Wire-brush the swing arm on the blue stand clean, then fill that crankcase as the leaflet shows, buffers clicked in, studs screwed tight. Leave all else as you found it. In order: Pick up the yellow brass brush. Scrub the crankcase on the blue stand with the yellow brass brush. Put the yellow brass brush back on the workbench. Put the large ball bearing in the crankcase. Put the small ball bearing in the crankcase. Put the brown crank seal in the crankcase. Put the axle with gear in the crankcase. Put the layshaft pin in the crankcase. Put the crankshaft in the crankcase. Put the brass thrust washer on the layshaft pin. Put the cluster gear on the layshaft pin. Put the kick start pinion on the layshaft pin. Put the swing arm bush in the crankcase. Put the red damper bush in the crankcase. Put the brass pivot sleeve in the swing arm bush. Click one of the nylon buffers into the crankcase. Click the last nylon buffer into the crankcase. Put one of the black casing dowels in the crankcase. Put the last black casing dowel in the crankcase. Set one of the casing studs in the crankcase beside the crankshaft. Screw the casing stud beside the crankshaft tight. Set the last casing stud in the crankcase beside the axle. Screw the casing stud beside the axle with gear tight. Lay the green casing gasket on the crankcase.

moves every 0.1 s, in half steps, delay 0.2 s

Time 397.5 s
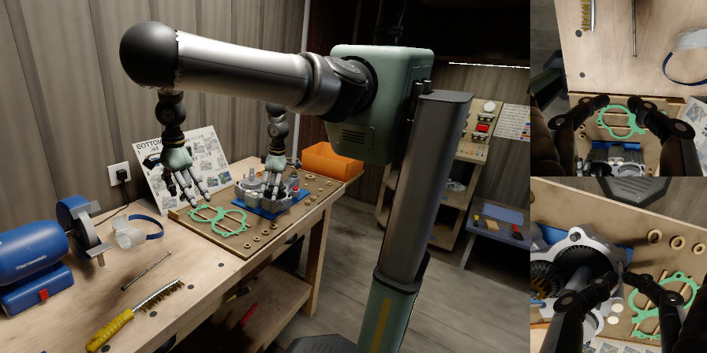C524 R509621506500600500451500413002t500492644i523602629m500511645r477602629e538518565 L436596445500600500420499560021t500520645i523399631m500482646r477398629e455502377

R502500496500606502500e498500498
R500500496500606500500
R500500496500606500500e502520500
R500500496500600502500
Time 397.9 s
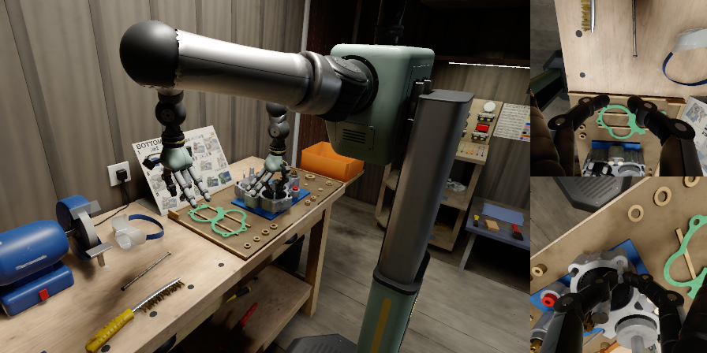C524 R509621505500600500404500473002t500492644i523602629m500511645r477602629e538519565 L436596444500600500420499560021t500520645i523399631m500482646r477398629e455502377

R500500498500562502500
hold
hold
hold
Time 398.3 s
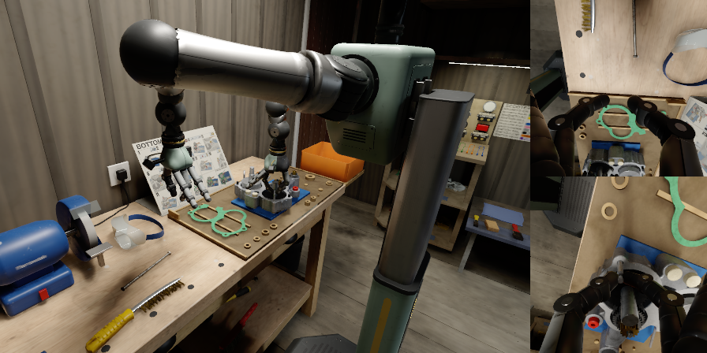C524 R509621505500600500402500520002t500492644i523602629m500512645r477602629e539522566 L436596444500600500420499560021t500520645i523399631m500482646r477398629e455502377

Rt500501499m500495498
R498500498500494500500t500499500m500499500
R498500498500458500500m500501500e493486493
R500500498498418500500
R502498500498398500500t500501499m500502500
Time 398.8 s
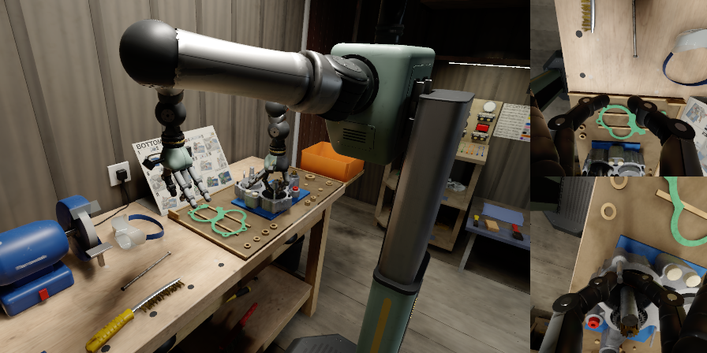C524 R509621505500600500401500515004t500489645i523602629m500511645r477602629e539521565 L436596444500600500420499560021t500520645i523399631m500482646r477398629e455502377

R504500500498394500500t500500499m500502500e493476495
R502500500500396500500t500497499m500505500
R502498500500394500500m500503500
R502498500498394500500t500497499m500501500e495476493
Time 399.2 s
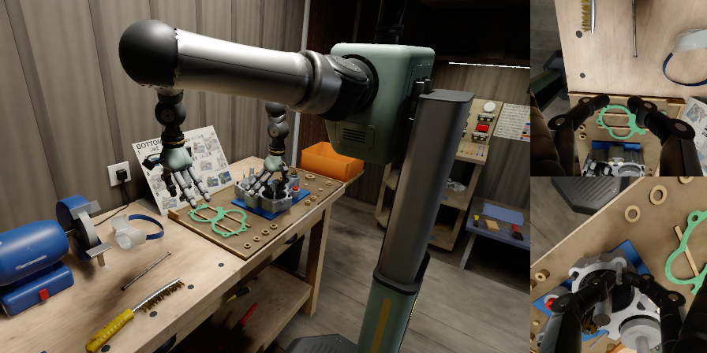C524 R509621505500600500412500452007t500488645i523602629m500513645r477602629e538517565 L436596444500600500420499560021t500520645i523399631m500482646r477398629e455502377

R504498502498396500500m500499500
R504498502498396500500t500499500m500498500e493472489
R504498500498394500500t500498501m500500501
R504500500500394500500t500496501m500501501
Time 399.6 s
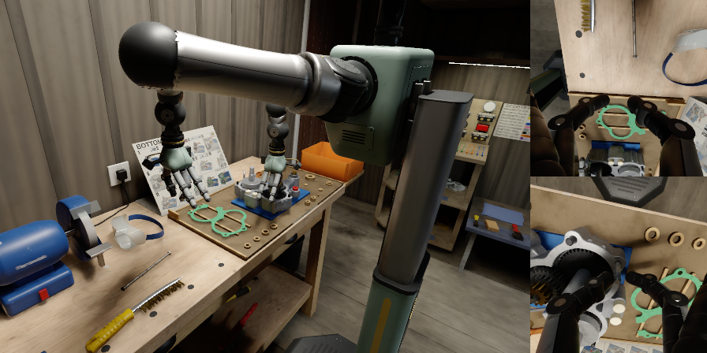C524 R509621505500600500472500404013t500485644i523602629m500515645r477602629e536512563 L436596444500600501420499560021t500520645i523399631m500482646r477398629e455502377

R504500500500394500500m500502501e490474483
R504498500498396500500m500502501
R504498502498394500500
R504498502500396500500e492474483
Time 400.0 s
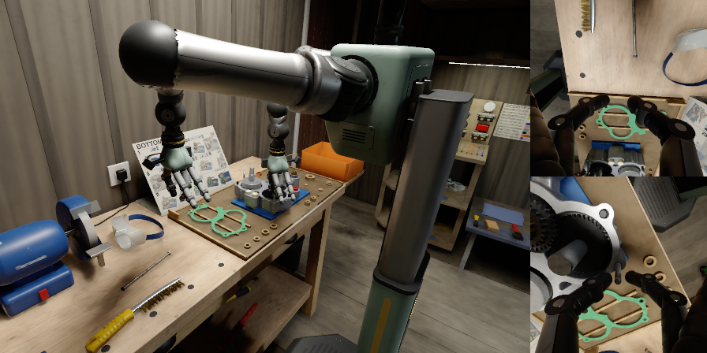C524 R509621505500600500558500419016t500482645i523602629m500516646r477602629e534505559 L436596444500600500420500560021t500520645i523399631m500482646r477398629e455502377

R502498500500396500500
R502498500498396500500
R502498500498396500500e494474481
R504498502500394500500
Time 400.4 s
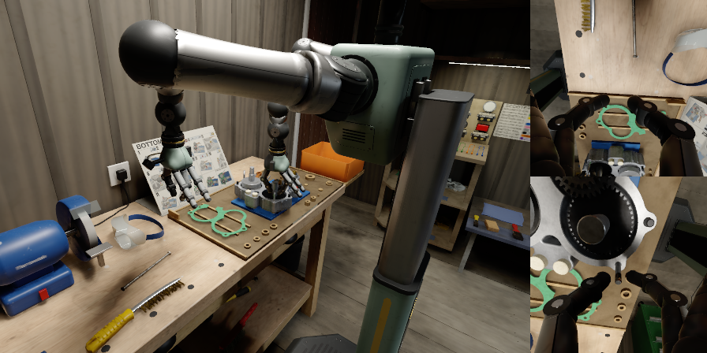C524 R509621505500600500597500475018t500481645i523602629m500517647r477602629e533500556 L436596445500600500420499560021t500520645i523399631m500482646r477398629e455502377

R504498500500394500500e491470473
R502498500498394500500
R502498500498396500500e499494494
R502500500498396500500
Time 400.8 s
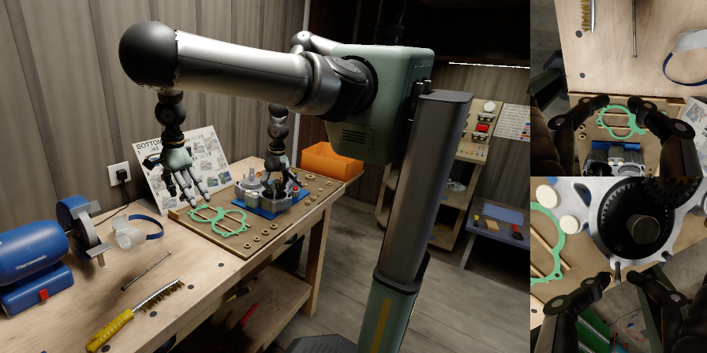C524 R509621505500600501586499551018t500481645i523602629m500517647r477602629e531494551 L436596444500600500420500560021t500520645i523399631m500482646r477398629e455502377

R502500502500396500500e500500502
R502498502500396500500e500502502
R504498500498394500500
R504498500498394500500e500500500
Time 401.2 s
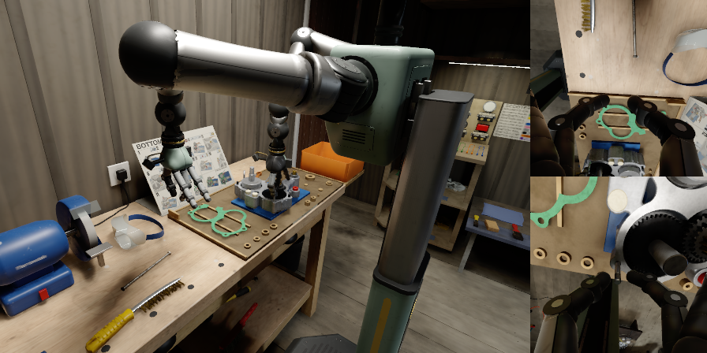C524 R509621505500600500525500597018t500481645i523602629m500517647r477602629e531493550 L436596444500600500420499560021t500520645i523399631m500482646r477398629e455502377

R502498498500394500500
R502500500500396500500
R502498500500402500500
R504498500498442500500
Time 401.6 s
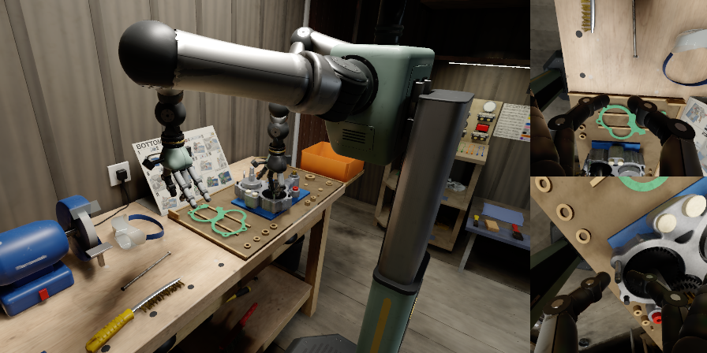C524 R509621505500600500448500586018t500481645i523602629m500517647r477602629e531492549 L436596444500600500420499560021t500520645i523399631m500482646r477398629e455502377

R504498500498480500500
hold
hold
Rt500505501m500497501
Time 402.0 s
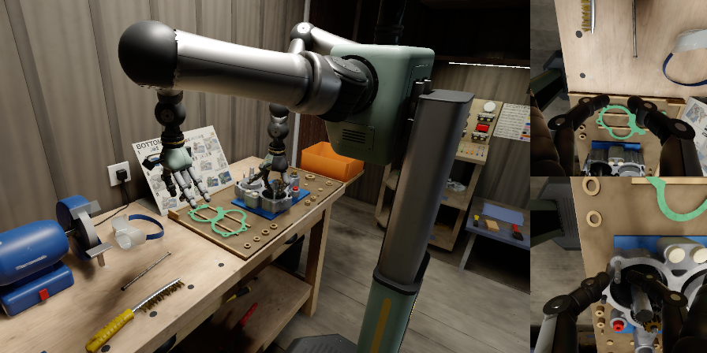C524 R509621505500600500415500553018t500481645i523602629m500517647r477602629e530489546 L436596444500600500420499560021t500520645i523399631m500482646r477398629e455502377

Rt500507500m500492497
Rt500507499m500492497
Rt500509498m500492497
Rt500508498m500493497
